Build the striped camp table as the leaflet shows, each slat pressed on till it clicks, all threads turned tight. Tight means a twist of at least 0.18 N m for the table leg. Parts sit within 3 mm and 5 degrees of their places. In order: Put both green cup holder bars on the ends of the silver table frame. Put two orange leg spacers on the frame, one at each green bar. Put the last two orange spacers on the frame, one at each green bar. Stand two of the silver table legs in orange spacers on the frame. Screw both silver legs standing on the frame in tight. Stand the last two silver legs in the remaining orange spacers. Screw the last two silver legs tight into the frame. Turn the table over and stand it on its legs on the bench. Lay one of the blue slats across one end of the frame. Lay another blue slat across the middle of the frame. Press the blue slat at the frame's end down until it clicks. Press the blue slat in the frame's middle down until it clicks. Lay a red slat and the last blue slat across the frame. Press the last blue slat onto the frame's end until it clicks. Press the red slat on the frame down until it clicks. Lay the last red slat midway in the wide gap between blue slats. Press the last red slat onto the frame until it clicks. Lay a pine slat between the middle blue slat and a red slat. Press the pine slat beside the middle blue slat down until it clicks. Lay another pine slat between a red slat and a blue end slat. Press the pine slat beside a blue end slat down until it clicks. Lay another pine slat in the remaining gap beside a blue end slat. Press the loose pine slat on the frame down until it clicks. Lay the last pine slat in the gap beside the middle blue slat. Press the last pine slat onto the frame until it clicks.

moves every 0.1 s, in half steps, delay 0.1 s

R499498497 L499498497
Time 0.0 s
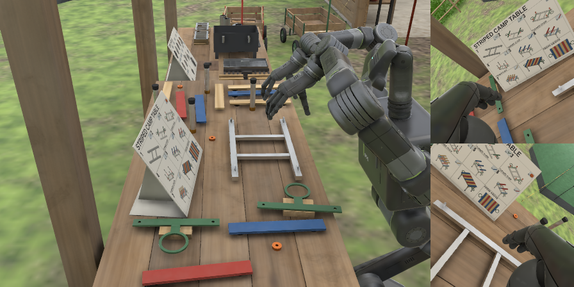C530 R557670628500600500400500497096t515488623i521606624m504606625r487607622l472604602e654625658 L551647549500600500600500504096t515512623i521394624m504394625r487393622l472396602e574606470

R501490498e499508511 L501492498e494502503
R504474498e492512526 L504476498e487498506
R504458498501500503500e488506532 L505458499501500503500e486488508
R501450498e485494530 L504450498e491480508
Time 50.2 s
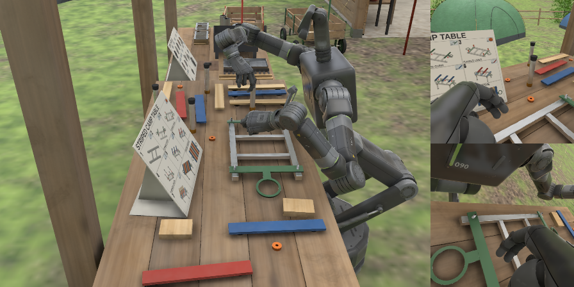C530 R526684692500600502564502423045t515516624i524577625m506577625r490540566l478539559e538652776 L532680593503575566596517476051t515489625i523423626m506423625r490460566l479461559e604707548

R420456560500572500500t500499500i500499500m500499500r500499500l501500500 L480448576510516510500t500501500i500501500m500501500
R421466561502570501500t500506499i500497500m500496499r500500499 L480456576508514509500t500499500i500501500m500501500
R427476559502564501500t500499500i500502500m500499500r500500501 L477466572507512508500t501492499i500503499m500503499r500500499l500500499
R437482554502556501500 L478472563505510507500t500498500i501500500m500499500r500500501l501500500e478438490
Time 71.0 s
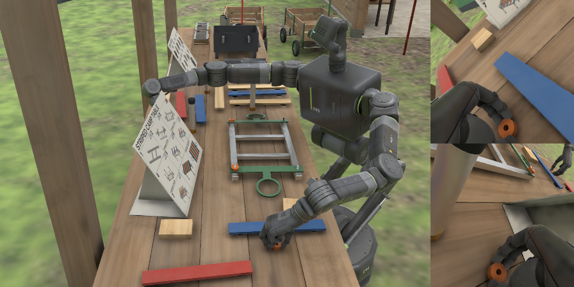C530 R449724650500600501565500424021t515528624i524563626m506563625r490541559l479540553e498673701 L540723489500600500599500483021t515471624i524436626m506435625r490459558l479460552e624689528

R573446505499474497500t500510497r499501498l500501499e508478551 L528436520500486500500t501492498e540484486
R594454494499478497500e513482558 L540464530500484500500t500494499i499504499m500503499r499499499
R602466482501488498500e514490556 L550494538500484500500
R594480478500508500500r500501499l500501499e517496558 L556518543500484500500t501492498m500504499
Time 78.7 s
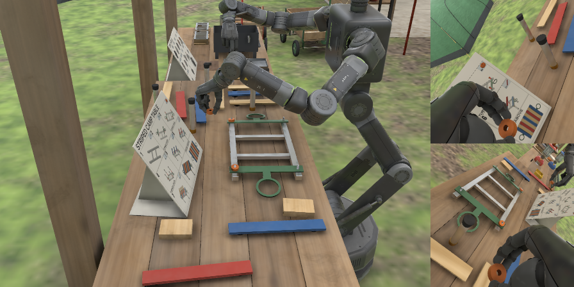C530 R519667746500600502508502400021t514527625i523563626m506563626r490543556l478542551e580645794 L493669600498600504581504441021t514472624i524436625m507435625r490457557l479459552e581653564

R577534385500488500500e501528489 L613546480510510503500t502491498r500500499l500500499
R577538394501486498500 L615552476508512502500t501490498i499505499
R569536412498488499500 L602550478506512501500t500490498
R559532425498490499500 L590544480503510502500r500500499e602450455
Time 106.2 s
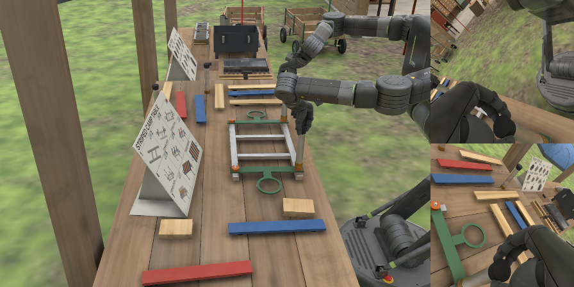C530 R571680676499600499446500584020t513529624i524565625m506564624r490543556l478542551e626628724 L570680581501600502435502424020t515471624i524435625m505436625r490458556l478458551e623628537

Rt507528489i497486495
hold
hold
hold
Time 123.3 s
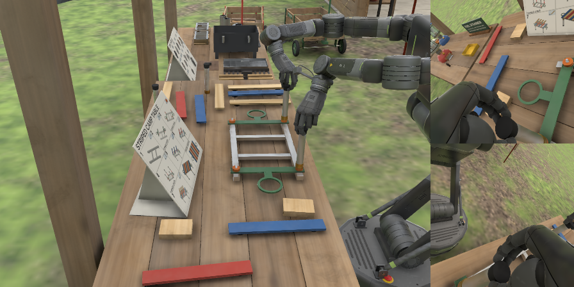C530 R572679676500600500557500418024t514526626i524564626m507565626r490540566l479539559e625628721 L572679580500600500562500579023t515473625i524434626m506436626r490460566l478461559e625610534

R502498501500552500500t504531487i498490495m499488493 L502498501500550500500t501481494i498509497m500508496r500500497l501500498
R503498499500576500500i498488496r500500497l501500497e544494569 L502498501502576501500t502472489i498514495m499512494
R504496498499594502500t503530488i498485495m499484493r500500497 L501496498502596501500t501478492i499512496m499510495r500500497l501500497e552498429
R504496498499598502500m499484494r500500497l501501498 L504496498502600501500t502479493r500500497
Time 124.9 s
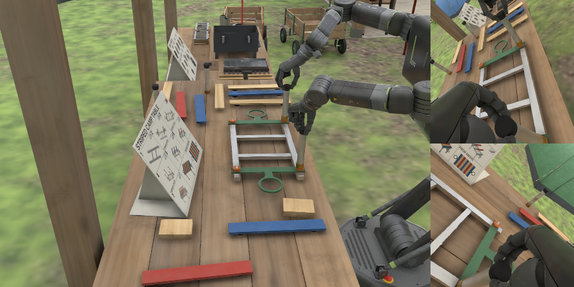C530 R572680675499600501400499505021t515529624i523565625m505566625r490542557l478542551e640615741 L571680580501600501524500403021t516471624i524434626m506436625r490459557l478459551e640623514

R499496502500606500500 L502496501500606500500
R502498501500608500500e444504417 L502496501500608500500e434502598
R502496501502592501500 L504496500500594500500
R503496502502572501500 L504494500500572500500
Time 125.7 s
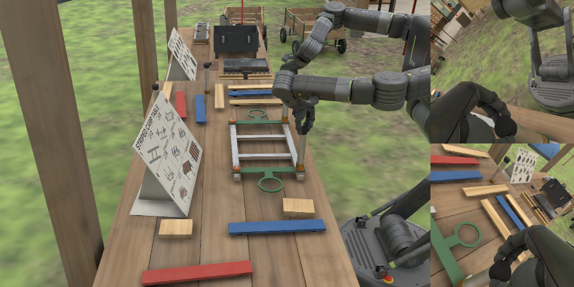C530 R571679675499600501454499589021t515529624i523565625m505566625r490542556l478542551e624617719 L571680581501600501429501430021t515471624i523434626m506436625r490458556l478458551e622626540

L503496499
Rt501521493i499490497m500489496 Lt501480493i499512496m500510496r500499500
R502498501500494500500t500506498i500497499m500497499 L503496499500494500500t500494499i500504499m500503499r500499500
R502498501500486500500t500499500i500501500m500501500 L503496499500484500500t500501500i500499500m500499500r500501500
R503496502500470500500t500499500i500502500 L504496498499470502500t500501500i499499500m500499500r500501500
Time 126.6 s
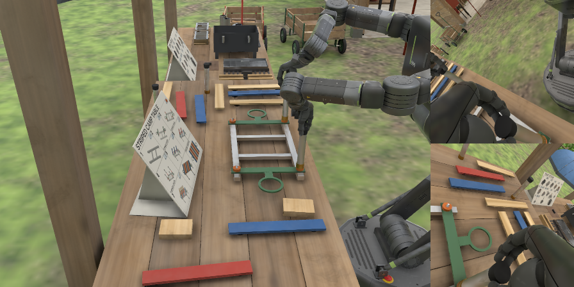C530 R571680675500600501424499565028t515525624i524567625m505568625r490543556l478542551e628615727 L572680580501600500460500408027t515474624i523431626m506432626r490458556l478458551e628626528

R503498502498394499500m501501500r500497505l501498504e557496570 L505496503499394502500i500499500m500497499r500501505l501503504e561478429
R502498501500406500500t501500500r500499506l500500504 L503498502502406501500m500499500r500501503l501502505e547466451
R502498501499416502500l500500502 L502498501502418501500r500502504l500501502
R502500501498424499500t500501500r500501503l500500502e527496525 L502500501500424500500m500501500r500502503l500500502
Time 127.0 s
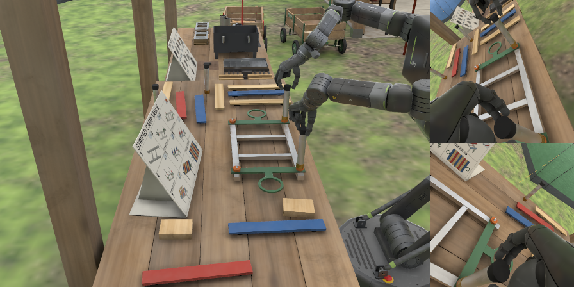C530 R572679676500600501400500495034t515522624i524570625m506571625r490540561l478540555e640614741 L572679580500600499534499406034t515477624i523429626m506428625r490459561l478461555e640621513

R502500501498428499500r500500502l500500502 L503500502500428500500r500501503l501500502
R502496501497432501500r500500502 L503498502502432501500r500500502l501500502
R502498501500434500500l500500502 L503498499502432501500e499470506
R500498500500432500500r500500501 L502496501499432502500r500499501l500500502
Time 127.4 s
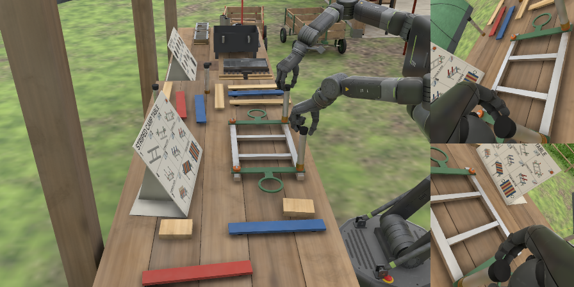C530 R572680676500600500417500444033t515523624i524570625m506571625r490540565l478540557e644614746 L572680580501600499578499437033t515478624i523429626m506429625r490461564l479461558e644614511

R500498500500430500500e490548494 L502496501499430502500r500499501
R503498499499430502500l501499501e485560489 L500498500500428500500
R504500500500422500500 L500498500500422500500
R502496501500410500500 L499496502499412502500e453492549
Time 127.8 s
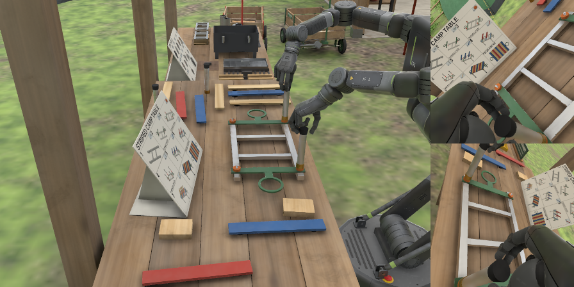C530 R572680676500600501455501411033t515523624i524570625m506571625r490540566l478540559e642623744 L572680580501600499599499483033t515478624i523429626m506429625r490460566l478461559e641611514

R501498498500400500500 L500500500500402500500
R501498498500392500500 L500498500500392500500e441492579
R503502499500398500500 L503500499500398500500
R503496499500418500500 L504496500497418501500
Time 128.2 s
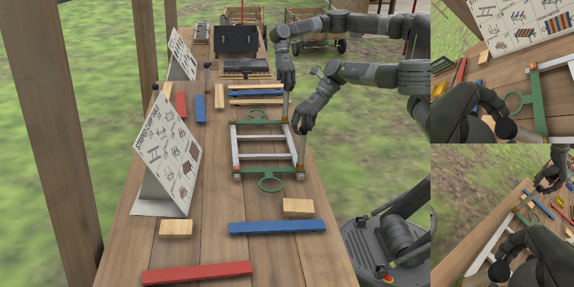C530 R572680676500600500525500403033t515523624i524570625m506571625r490540566l479539560e631628731 L572680580500600500585500552033t515478624i523429626m506429625r490460566l478461559e630609526

R504494498502446501500 L506496501498444499500
R504496500503474502500 L504498500500472500500
R503496502502492501500
hold
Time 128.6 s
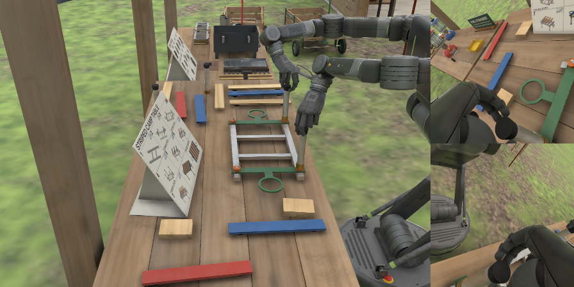C530 R572680676500600500563500423033t515523624i524570625m506571625r490540566l479539560e624628720 L572679580500600499555501584033t515478624i523429626m506429625r490460566l478461559e625611536

L503500499
R501500498502502501500t500505500i500496500m500495500 L503500499501502498500t500495500i500506500m500504500
R503498499502508501500t500510500i500491500m500490500 L503498499500508500500t500490500i500511500m500510500
R503498499500514500500t500504500i500496500m500497500 L503498499500512500500t500497500i500503500m500501500
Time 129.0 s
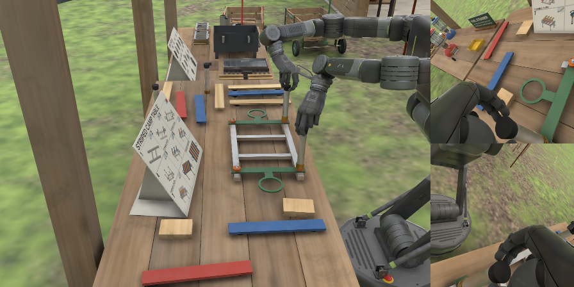C530 R572680676500600500564500423031t515524624i524570625m506570626r490540566l479539560e624628720 L572679580500600500555500583031t515477624i523430626m506430625r490460566l478461559e625611536

R503498499500514500500t501510497i499498499m500497498r500500499l500500499e506494510 L503498499500514500500t501489497i500505498m500503498r500500499l500500499
R502498501500520500500t503521492i499493497m500492495r500500497l500500497 L503498499500520500500t502477492i499511496m500507496r500500497l501500497
R503498499500536500500t504524491i499491497m499490495l501500497 L501498498500536500500t502470488i498516494m500513494e516490477
R505496499500558500500t503520494m499488496r500500497 L500496500500560500500t502472489m500512495r500500497l501499497
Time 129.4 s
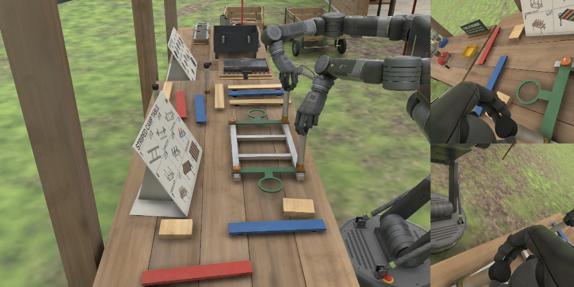C530 R572680676500600500554501416023t514529624i523566625m506567625r490540565l479539558e626627723 L572680580500600499564500577023t516471624i524433626m506434624r490460565l479461558e626611533

R504496500501584503500r500500497l501501498e550494574 L503496499502584501500t501477492i498515495m500510496r500500497l501499498
R503496499501600503500t503522493i498489497m500488496l500500498 L503496499502600501500t501481494i498513496m499509497l500500498
R503496499499606502500t503526491i498488497m500487495r500500497l500500498e559476571 L503496499502606501500t502479493i498514496m499510497r500500497l500500498
R504496498499598502500t504529489i498487496m500485494r500500497l500500498e547452550 L502496501502598501500t502475491i497516495m499511496l500500498e549506447
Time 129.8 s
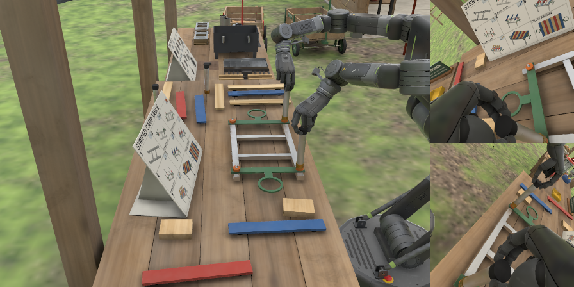C530 R572680676500600502499502400022t515529624i524565625m506566625r490540561l479540555e636627737 L572680580500600500596500528022t516471624i524434625m506435624r490460561l479460555e635610521

R502496497499586502500t503524492i498489497m500488495l500501498e531430530 L502496501503586499500t503472489i497517494m500513495r500499497l500499498e535492467
R502496497499572502500t503522492i499490497r500501497l500501498e517432510 L500496500503572499500l500499498
R501496498499568502500t504527490i498489497m499487495l500501498 L500496500502566501500t502480493i498513496m500508497r500499498
R501498498500564500500t505530489i498488496m499486494 L502496501502564501500l500499499
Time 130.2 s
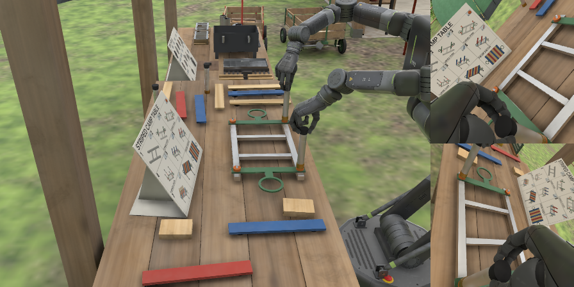C530 R572680676500600502439501421022t514528624i524565625m506566625r490540558l479540553e643615745 L572680580501600500594499465021t516471624i523434625m506436624r490459558l479459552e643609513

R501496498500564500500r499501499l500501499 L502496501500564500500r499499499l500499499
R501496498502564501500i498487496e493488492 L502496501499564502500t501480493e498544496
R501496498502568501500r499502499 L502496501502568501500r500499499
R499496497501578503500 L502496501502578501500t501478492r500499499e481562512
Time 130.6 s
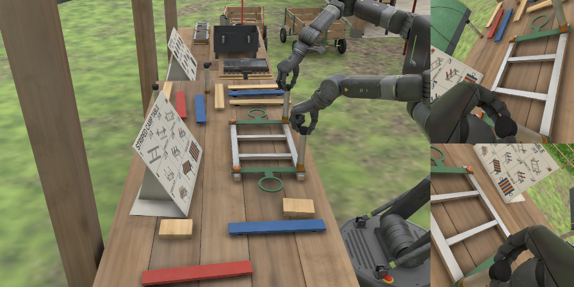C530 R572680675501600501410501457021t514529624i523565625m506566625r490542556l478541551e643609744 L572680580501600500567499426022t516472624i523434625m505436624r490458557l478458551e643614511

R498496499501584503500 L503496502502584501500t501480494
R498496499502592501500e450492442 L503496502500592500500t501478493
R498496499502604501500 L503496502500604500500t500479494
R497496501502610501500e442496416 L503496502502610501500t501478492e432510586
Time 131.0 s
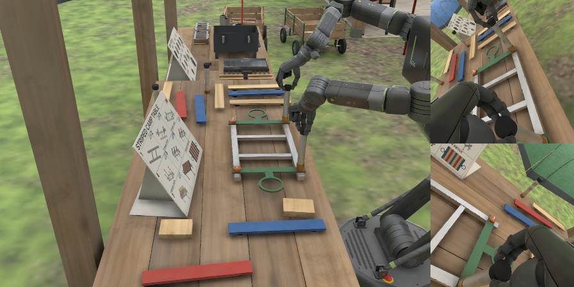C530 R572680675501600500401501517021t514529624i523565625m506566625r490543556l478542551e636609736 L572680580501600500512500401022t516471624i523434625m505436624r490457556l478458551e637624517

R497496501502608501500 L503496502502606501500t501475491i498515496m500510497
R500496500503590499500 L503496502500588500500t501472490i498516495m500511496
R503496499503566499500 L503496502498566499500t501471489i498518494m500512495
R504496500503538499500 L504496500497538501500
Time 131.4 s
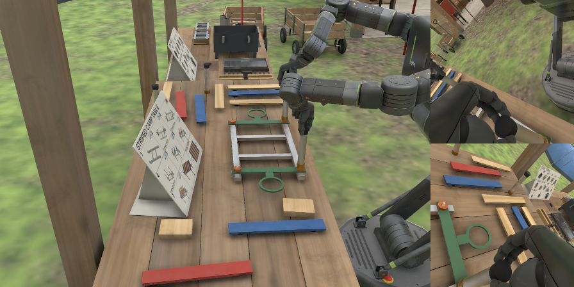C530 R572680675500600500439500579021t513529624i523565625m506566625r490543556l478542551e626609721 L572680581501600502442502419021t516471624i523434626m505436625r490457556l478458551e625626534

hold
R504496500500504500500
R503496499500502500500 L503496499500502500500
hold
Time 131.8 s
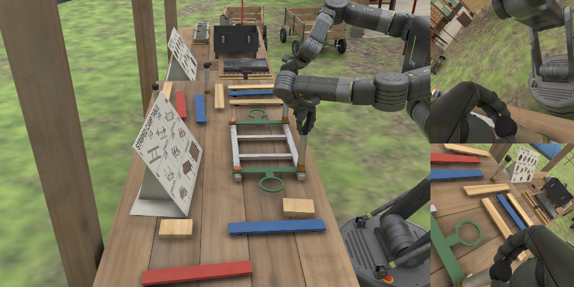C530 R572680675500600501453500588021t512530624i523565625m506566625r490543556l478542551e624611717 L572680581501600501429501429021t516471624i523434626m505436624r490457556l478458551e622626539

hold
R502496501t508528489
hold
R501494503
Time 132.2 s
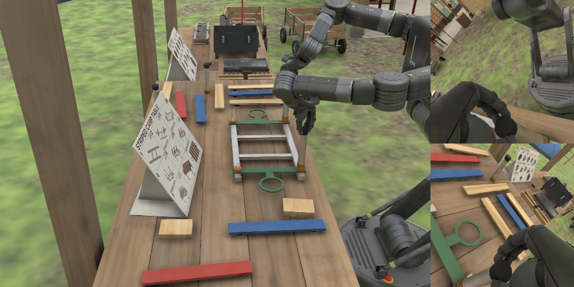C530 R572680675501600501453500589021t513530624i523565625m506566625r490543556l478542551e624611717 L572680581501600501429502430021t516471624i523434626m505436624r490457556l478458551e622626539

L503494502
hold
hold
hold
R503496502500494500500t505516495i499492498m500491497 L504496500500494500500t499484495i499510497m501507497
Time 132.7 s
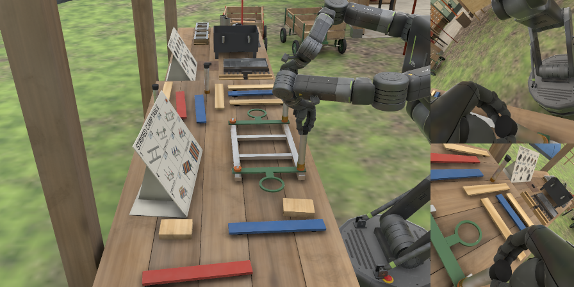C530 R572680675501600501453500589021t513530624i523565625m506566625r490543556l478542551e624611717 L572680581501600501429502430021t516471624i523434626m505436624r490457556l478458551e622626539

R503496502500486500500t500502500i500499500m500499500 L504496500500486500500t500498500i500501500m500501500
R504496500500474500500t500499500i500501500m500501500e510488515 L505496499499474502500t500501500i500499500m500499500e513494473
R504496500500458500500t499499500i500502500m500502500 L505496499499456502500t500501500i500498500m499499500
R503496502499428502500t499499500i500502500m500502500 L504496498499428502500t501501500i499498500m500498500
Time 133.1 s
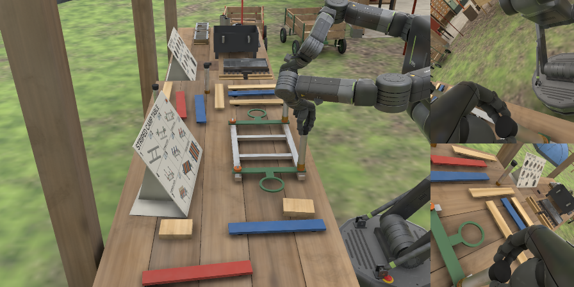C530 R572680675501600501444500583024t514527624i524566625m506567626r490543556l478542551e625610719 L572680581501600500437501423024t516473625i524433626m505434625r490457556l478458551e624626536

R505498503500404500500t499499500i500502500m500502500e547496575 L505498499499404502500t501502500i499498500e559494414
R505498503498394499500t499497500i500503500m500503500 L507498500499394502500t501503500i500497500m500497500
R503498502498394499500t500497499i500501499m500502499e557502574 L506498501500394500500m500497499e561476429
R502500504497404501500i500501500r500498502l500499502 L503498502502404501500
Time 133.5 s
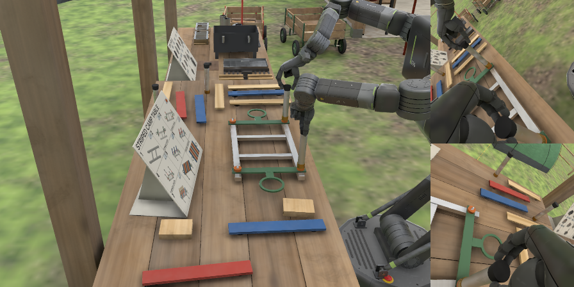C530 R572679675500600501406500533029t513525624i524569625m506570626r490543556l478542551e634609733 L573679580500600499496499400030t516475624i523430626m505431625r490457556l478458551e635624519

R502498501497416501500t501499500r500499504l500499503e539496541 L502498501502416501500t500501500m500500499r500500501e533462466
R502500501500424500500t502499500r501497505l501497504 L500500500500424500500t499501500i500501500m500501501r500503503l500501501
R502498501500430500500i500501500r500499506l501499505 L500498500500430500500m501500501r500502506l501502505
R501498503498436499500t501500500r500500504 L503498502500434500500r500501504l500502504
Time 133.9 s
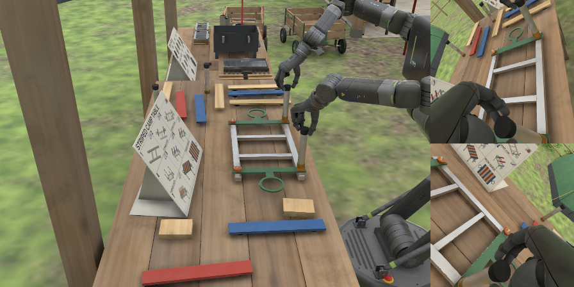C530 R572680675500600501405501468033t514523624i524570625m506571625r490541559l478540554e642608743 L573680580500600499558499418033t516477624i524428626m505430624r490458557l478458551e643617511

R500496500500438500500r500501503l500500503 L503496502500436500500r500500503l501501506e499468506
R500498500499434502500r500500502e499538506 L503498499500434500500r500500502
R502500501499432502500r500500502l500500502 L503498499499432502500r500500502l501501504
R503500502500428500500e487574495 L500498500499428502500r500500502l500500502e479490520
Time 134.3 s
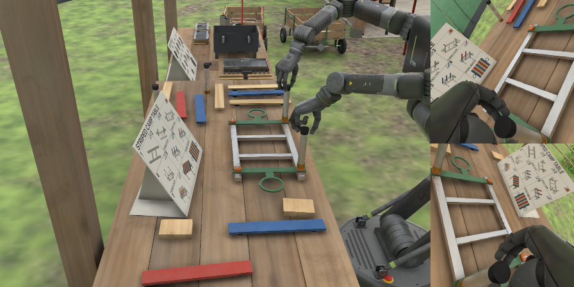C530 R572679675500600501431501428033t515523624i524571625m506571625r490541564l478539558e643612745 L573680580501600499589499455033t516477624i524429626m506430625r490460562l479461558e644611511

R503496499500420500500r500500501e473586478 L499496502501422503500r500500502l500500501
R504500500500406500500 L499498502502406501500r500500502
R503498499500396500500 L500498500500394500500r500500502
R501496498500386500500 L501500498500386500500e437498582
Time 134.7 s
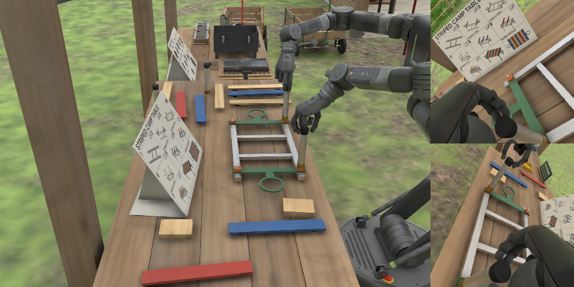C530 R572680676500600501483501401033t515523624i524571625m506571625r490541566l478539559e638627740 L573679581500600500599500513033t516477624i524429626m506430625r490460565l479461560e637609518

R501496498500394500500 L503498499500394500500
R502496497500416500500e450494418 L504498500498416499500
R503494499502446501500 L506496501498446499500
R503494499502472501500 L506498501500472500500
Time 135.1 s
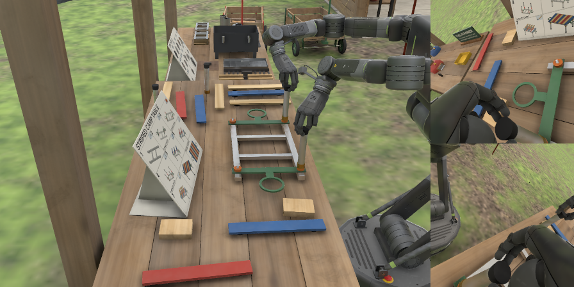C530 R572680676501600499554499416033t515523624i524571625m506571625r490541566l478539560e626629723 L573679580500600500565500576033t516477624i524429626m506430625r490460566l479461560e626609533

hold
hold
hold
hold
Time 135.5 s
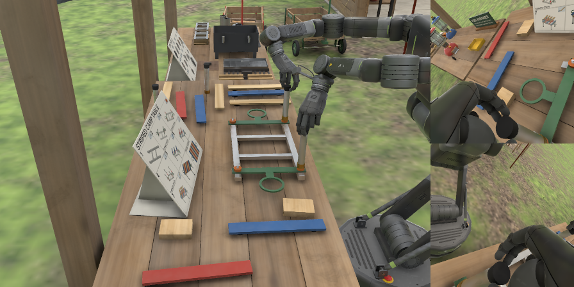C530 R572679676500600500564500423033t515523624i524571625m506571625r490541566l478539560e624628720 L573679581500600500555501584033t516477624i524429626m506430625r490460566l479461560e625610536

hold
R503500499 L501500498
hold
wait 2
R503498499500506500500t500503500i500496500m500497500 L502498501500506500500t499495500i500506500m500504500
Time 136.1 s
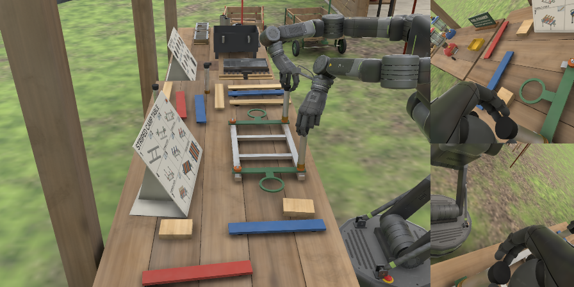C530 R572680676500600500564500423033t515523624i524571625m506571625r490541566l478539560e624628720 L573680580500600500555500584033t516477624i524429626m506430625r490460566l479461560e625610536

R503498499500512500500t500509500i500490500m500491500 L502498501500512500500t499490500i500512500m500510500
R503498499500514500500t500511500i500489500m501489500 L503498499500514500500t500496499i500503499m500502499
R503496499500516500500t501502500i499500500m500501500l501500500 L501498498500516500500t501487496i499506497m500504498r500500498l500500498
R503498499500532500500t502511496i499499498m500499498r500500498l501500498e515496530 L503498499500532500500t502476491i498511495m500508495r500500497
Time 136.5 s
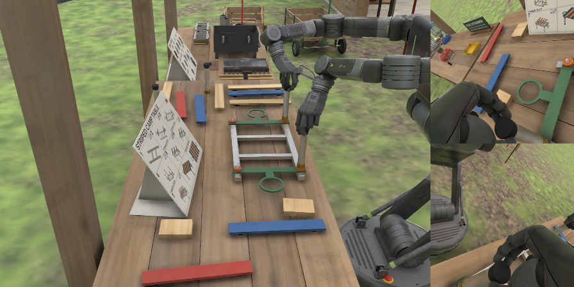C530 R572680676500600500558500419024t514526625i524564626m506565625r490541566l478539560e625629722 L573680581500600499561500580024t515474625i524434627m506435626r490460566l479461560e625610534

R503498499499550502500t503523491i498493496m499493495r500500497 L502496497500550500500t503470489i498515495m500512495r500500497l501500497e525492461
R503498499501576503500t503524491i498489496m500490495l501500497 L501496498500576500500t502473489i498516495r500500497
R503496499499592502500t505524491i498488496m500489495r500500497 L503496499502592501500t500473490i498517495m499512496r500500497l501499498e550496432
R504494498497576501500t507524491m499488495r500500497l501500498 L504494500502576501500r500500497l500500498
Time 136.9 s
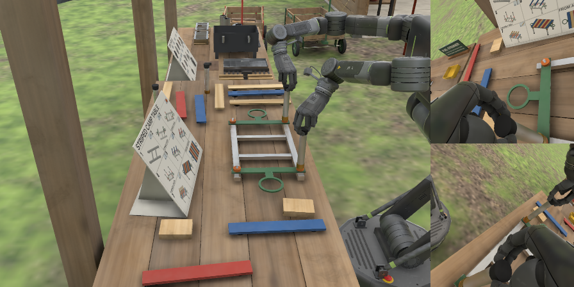C530 R572680676500600501525501403022t512529623i524565624m506567624r490540563l479539557e631628732 L573680580500600499585500552021t518470624i524433625m506435624r490460563l479461557e630609526

R502494497497550501500t509525491l500500498 L503494502502550501500t498474490r500500497l500500498
R499494497500538500500t511525491r500500497l500500498e519486520 L501496503502538501500
R500498500500496500500 L500498500500496500500t495474490r500499497l500499498
Rt512525491r500501497l500501498
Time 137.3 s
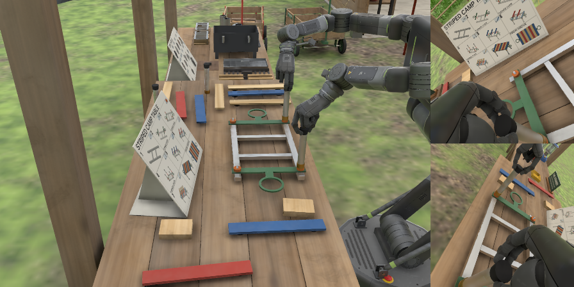C530 R572680676500600500481500402021t509529623i524563624m505566624r490540560l479539555e639627741 L573680580500600500599500511020t520469624i524433626m504436624r490460559l479460554e638610517

hold
Lt495474489r499499499l500499498
Rt511525491i498488496m500489496r499501498l500501498
R503496499500502500500 L504496500500502500500
R503496499500506500500 L504496500500506500500t495474489m501511495r500499499
